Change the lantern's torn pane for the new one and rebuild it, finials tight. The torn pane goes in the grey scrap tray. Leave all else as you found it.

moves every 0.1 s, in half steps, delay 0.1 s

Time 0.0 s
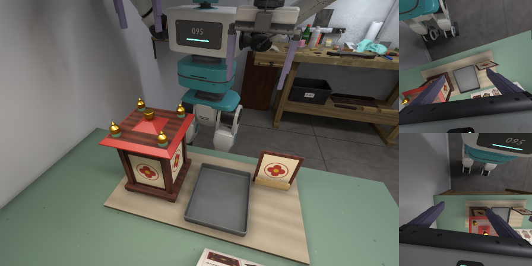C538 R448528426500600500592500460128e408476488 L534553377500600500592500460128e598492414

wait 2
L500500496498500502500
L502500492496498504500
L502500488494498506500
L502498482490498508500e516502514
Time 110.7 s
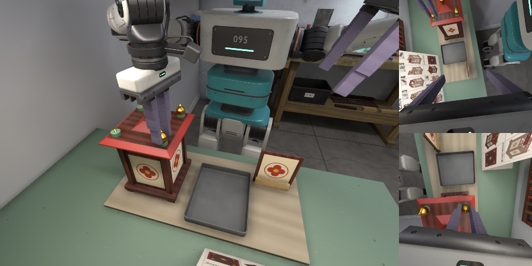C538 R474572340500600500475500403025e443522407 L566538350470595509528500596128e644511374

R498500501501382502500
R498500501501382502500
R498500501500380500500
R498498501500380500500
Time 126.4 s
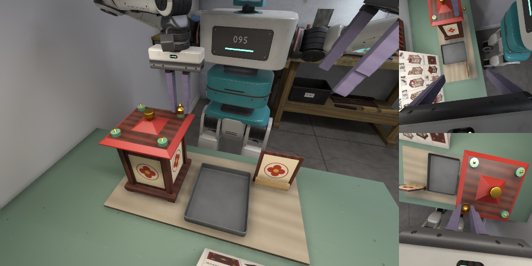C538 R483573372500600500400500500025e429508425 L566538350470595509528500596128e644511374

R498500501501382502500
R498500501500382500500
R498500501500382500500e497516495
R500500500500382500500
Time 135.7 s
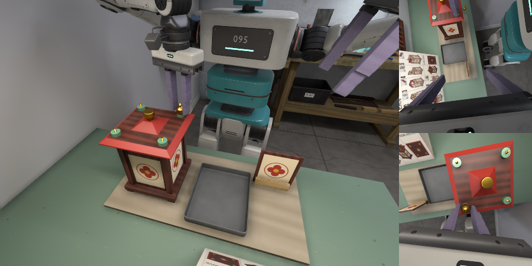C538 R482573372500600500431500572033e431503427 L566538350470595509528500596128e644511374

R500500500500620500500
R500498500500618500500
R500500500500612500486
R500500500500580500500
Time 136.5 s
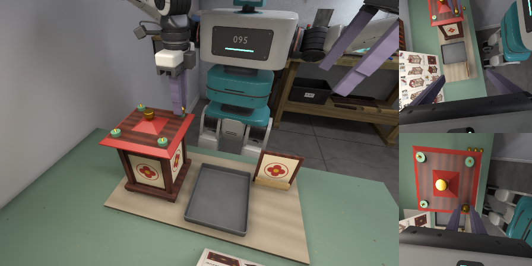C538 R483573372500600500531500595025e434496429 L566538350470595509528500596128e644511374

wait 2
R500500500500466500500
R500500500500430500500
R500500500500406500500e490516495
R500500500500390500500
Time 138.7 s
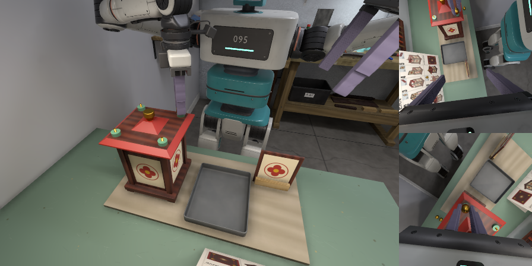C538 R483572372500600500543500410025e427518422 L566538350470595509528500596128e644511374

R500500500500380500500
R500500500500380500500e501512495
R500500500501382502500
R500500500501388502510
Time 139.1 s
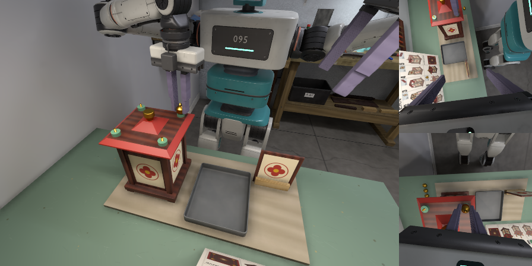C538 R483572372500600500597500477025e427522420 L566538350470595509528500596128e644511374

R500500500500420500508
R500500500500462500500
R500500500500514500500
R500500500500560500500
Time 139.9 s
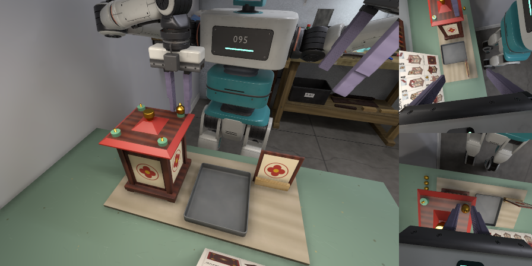C538 R483572372500600500589500454033e427520421 L566538350470595509528500596128e644511374

R500500500500620500500
R500498500499618498500
R500500500499618498500
R498500501500618500500e502478508
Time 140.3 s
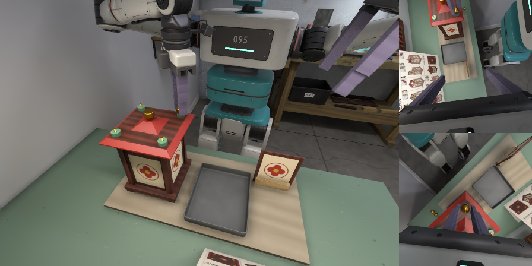C538 R483572372500600500530500405033e428517422 L566538350470595509528500596128e644511374

R500500500500618500500
R502500499500620500500
R500500500499620498500
R498500501500618500500e503476510
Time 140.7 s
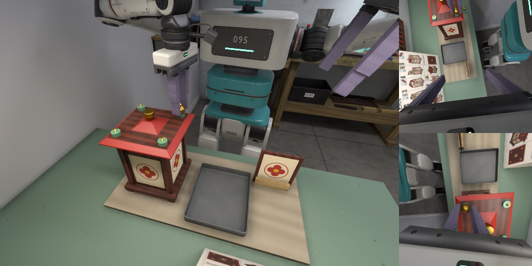C538 R483572372500600500435500424033e428512423 L566538350470595509528500596128e644511374

R500498500500618500500
R502500499498618501500
R500500500498618501500
R500500500500618500500e506474510
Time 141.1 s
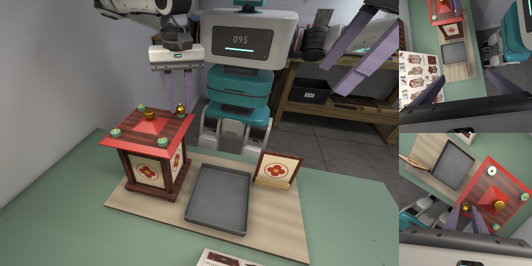C538 R483572372500600500400500502033e429507425 L566538350470595509528500596128e644511374

R500500500499618498500
R500500500500620500500
R500500500500620500500
R500500500500618500500e513470511
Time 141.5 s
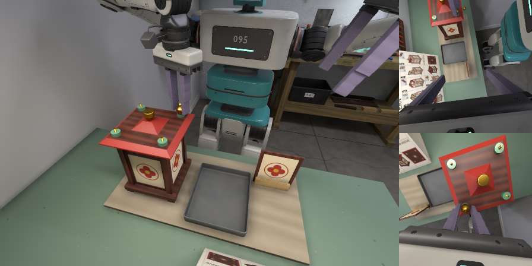C538 R483572372500600500440500580033e431502427 L566538350470595509528500596128e644511374

R500498500500618500500
R500498500500612500486
R500500500500580500500
R500500500500538500500
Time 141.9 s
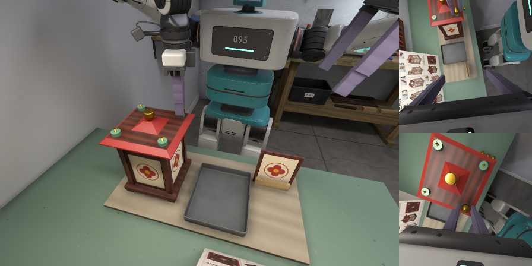C538 R483572372500600500519500598033e434496429 L566538350470595509528500596128e644511374

R500500500500484500500
R500500500500440500500
R500500500500408500500
R500500500500388500500
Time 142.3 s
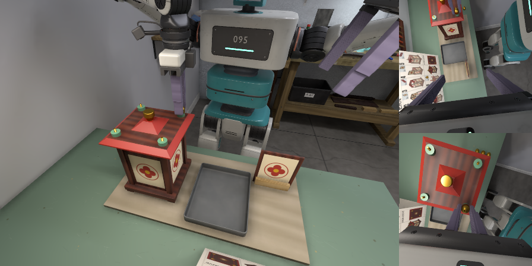C538 R483572372500600500507500600025e433498429 L566538350470595509528500596128e644511374

R500500500500382500500e490522492
R500500500500382500500
R500500500500382500500
R500500500500382500500
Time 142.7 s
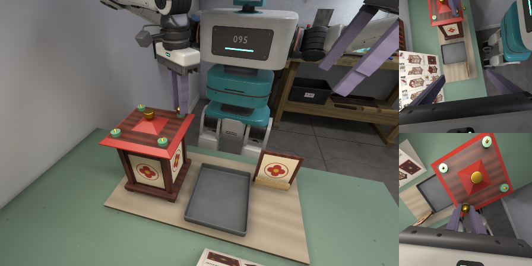C538 R483572372500600500421500562025e430505426 L566538350470595509528500596128e644511374

R500500500500380500500
R500500500500380500500e496518493
R500500500500382500500
R500500500501382502500
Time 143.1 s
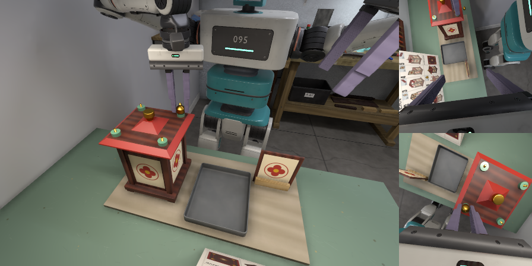C538 R483572372500600500403500477025e429510425 L566538350470595509528500596128e644511374

R500500500501382502500
R500500500500382500500
R500500500500380500500e495516496
R500500500500380500500
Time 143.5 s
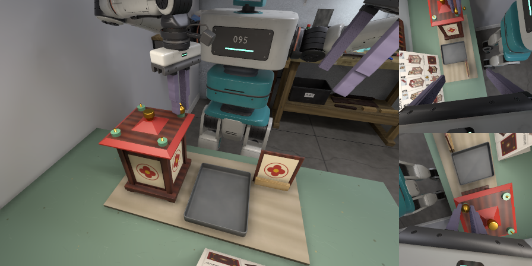C538 R483572372500600500456500410025e428514423 L566538350470595509528500596128e644511374

R500500500500382500500
R500500500500382500500
R500500500500382500500
R500500500500380500500e500512496
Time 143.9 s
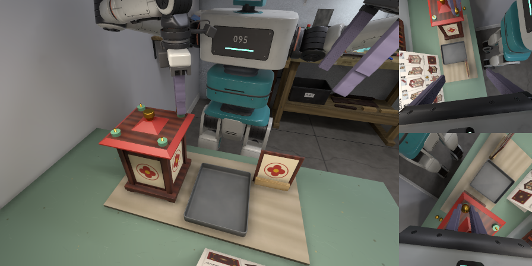C538 R483572372500600500543500410025e427519421 L566538350470595509528500596128e644511374

R500500500500380500500
R500500500501382502500
R500498500501382502500e501510495
R500498500500382500500e501492502
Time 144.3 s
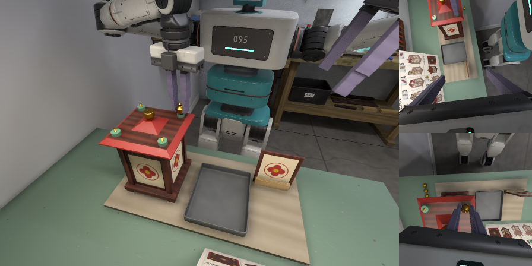C538 R483572372500600500594500467025e427521421 L566538350470595509528500596128e644511374

R500496500500390500500
R500494500500408500500
R500498500500444500500e502500499
hold
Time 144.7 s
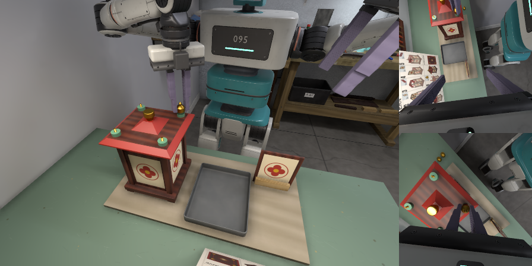C538 R483571372500600500589500545025e427521420 L566538350470595509528500596128e644511374

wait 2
R500498500500500500500
hold
R500498500
R500486500
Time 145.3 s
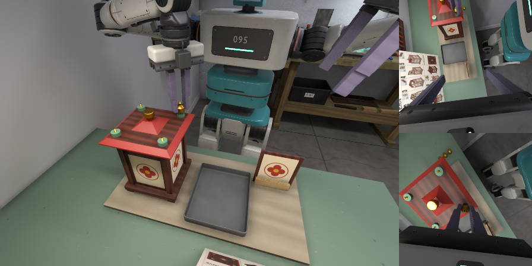C538 R483571372500600500585500552025e427521421 L566538350470595509528500596128e644511374

R498474501500502500500
R489468509500512500500
R476472519500528500500
R459488529500560500500
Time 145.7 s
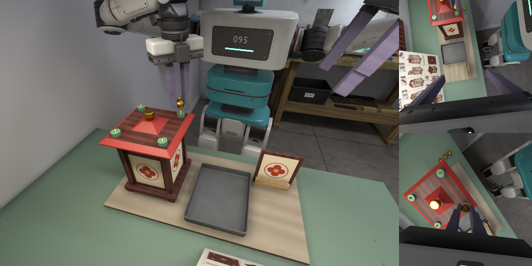C538 R481566374500600500588500547025e426518423 L566538350470595509528500596128e644511374

R445504540500588500500
R436514548502602499500e454500567
R431516551502606499500e453502577
R431518551502608499500e458510577
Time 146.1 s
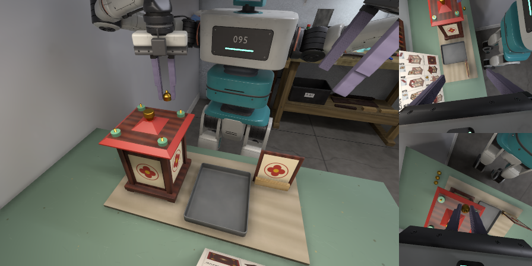C538 R469567383500600499598500482025e416518437 L566538350470595509528500596128e644511374

R430518554503608501500e463512578
R431520551503608501500e467514581
R434522549500608500500e473518579
R439530546500608500500e479522573
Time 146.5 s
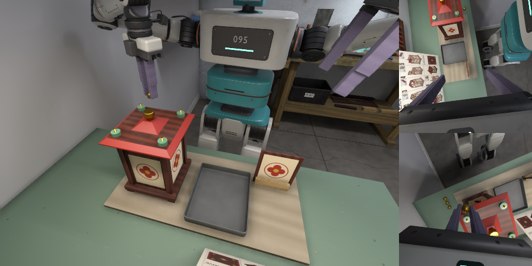C538 R453571394500600500554500416025e409522455 L566538350470595509528500596128e644511374

R443538541501608502500e484526566
R448548538501608502500e488530561
R452556536500608500500e492530563
R455564534500608500500e494532560
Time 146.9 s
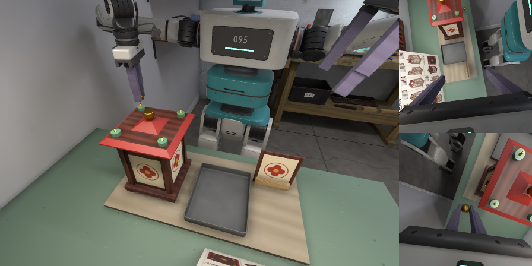C538 R441581403500600500476500403025e406528470 L566538350470595509528500596128e644511374

R459570529500608500500e497530553
R464576526500608500500
R466576525500608500500
R470574523500608500500
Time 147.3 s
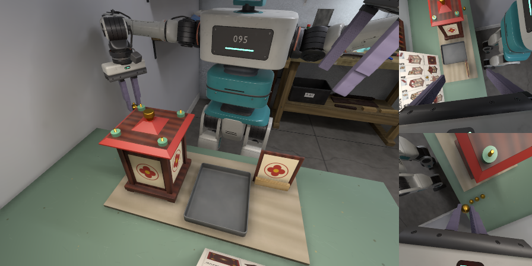C538 R433597409500600500413500451025e406535480 L566538350470595509528500596128e644511374

R473572521500604500500
R477578516499582503500
R481590514499556503500
R486600511498528501500
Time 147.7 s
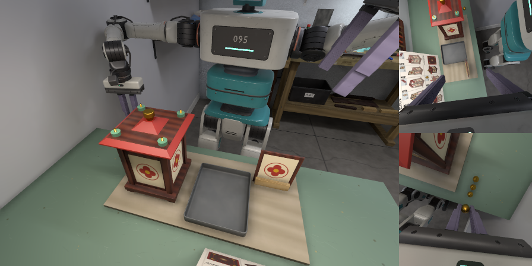C538 R427614413500600501402500518025e407539485 L566538350470595509528500596128e644511374

R492600507
R498580501
R500556500500500500500e495504484
R500534500e498500485
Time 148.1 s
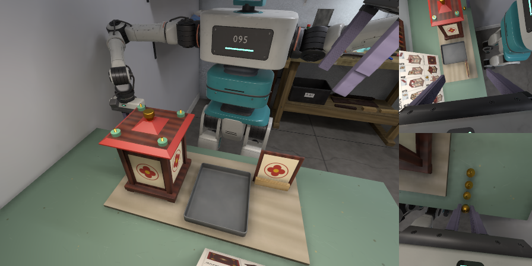C538 R426633415500600500403500525025e406541482 L566538350470595509528500596128e644511374

R499518498498500501513
R500508500
hold
hold
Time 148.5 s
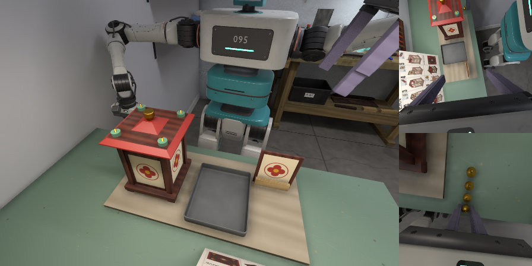C538 R425637415499600500403500525025e406541482 L566538350470595509528500596128e644511374

hold
hold
hold
hold
R500488500
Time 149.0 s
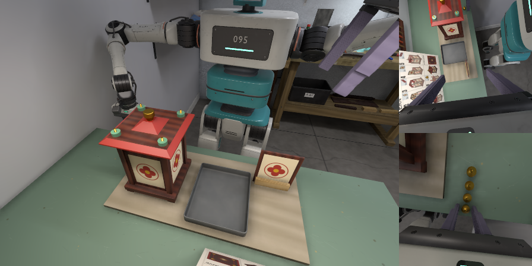C538 R426637415500600500403500525038e406541482 L566538350470595509528500596128e644511374

R500472500
R502452496
R505436492502500499503
R511422484
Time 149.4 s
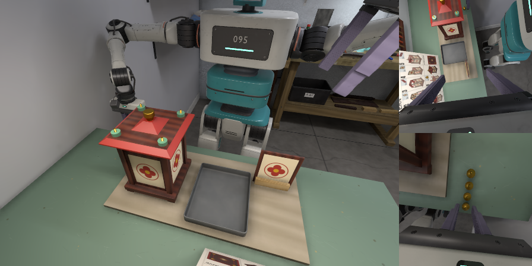C538 R426627414500600500403500525038e406540484 L566538350470595509528500596128e644511374

R517410478
R521396473
R524386469
R524384467e498462459
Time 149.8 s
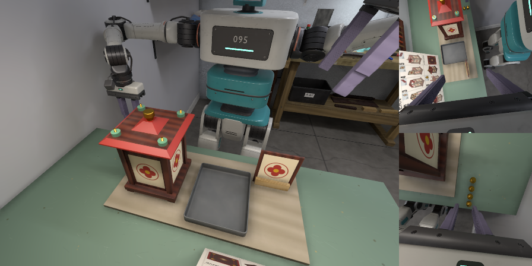C538 R430605408500600500403500525041e406536479 L566538350470595509528500596128e644511374

R526384466
R526382466
R527388463
R538404447500500500500
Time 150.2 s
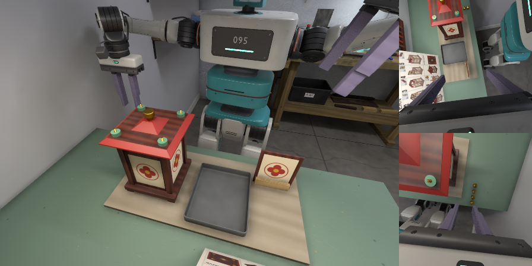C538 R436580401500600500403500525041e407527468 L566538350470595509528500596128e644511374

R551424429
R558450423
R554470427
R539484448
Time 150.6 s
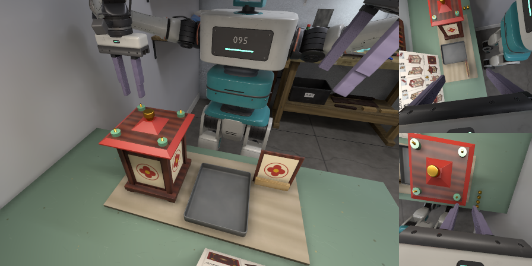C538 R446568387500600500403500525041e410519453 L566538350470595509528500596128e644511374

R522492470
R510496485
R505498492
R502500496
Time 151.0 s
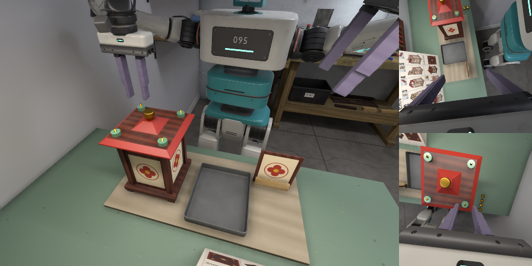C538 R451566381500600500403500525041e414516444 L566538350470595509528500596128e644511374

hold
hold
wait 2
R500510500500500500492
R500520500
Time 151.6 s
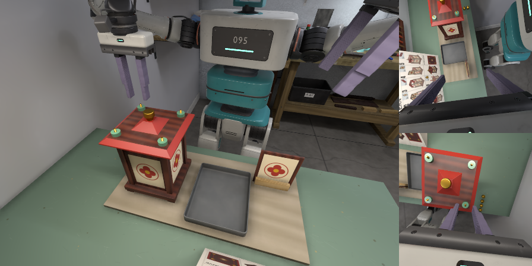C538 R451567381500600500403500525041e414517444 L566538350470595509528500596128e644511374

R500532500e495506503
R500538500
R500534500
R500524500
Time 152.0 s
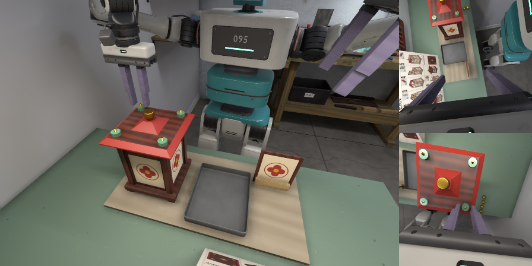C538 R451573381500600500403500525033e413518444 L566538350470595509528500596128e644510374

R500512500
hold
hold
R500500500500500500484
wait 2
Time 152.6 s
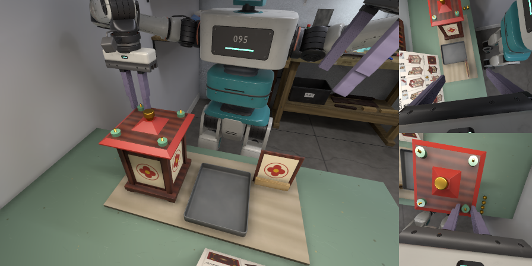C538 R451576381500600500403500525033e413519445 L566538350470595509528500596128e644511374

hold
hold
hold
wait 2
R500486500
